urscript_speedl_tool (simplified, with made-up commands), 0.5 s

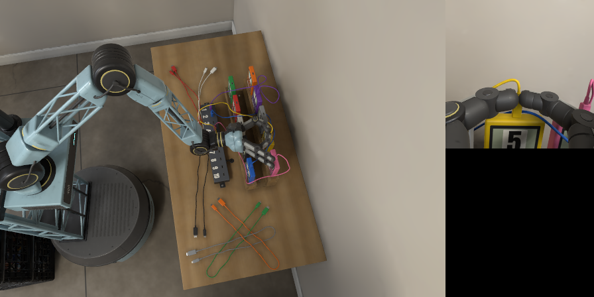R 181 1160 501, 99 -14 9, 8 -5 -100, 0, tips 0 -14 159, 30 121 161, 0 9 161, -30 124 158. Base. Camera 1420, 0 94 35, 100 0 0

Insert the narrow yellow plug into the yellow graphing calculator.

speedl(in_tool([0.011, 0.001, 0.001, 0.00, 0.00, 0.00]), a=5)
rq_move(233)
set_thumb([0.000, -0.017, -0.002])
set_index([0.000, 0.002, 0.000])
set_middle([0.000, 0.033, 0.002])
set_ring([0.000, -0.002, 0.002])
set_base([0.000, 0.000, 0.000])
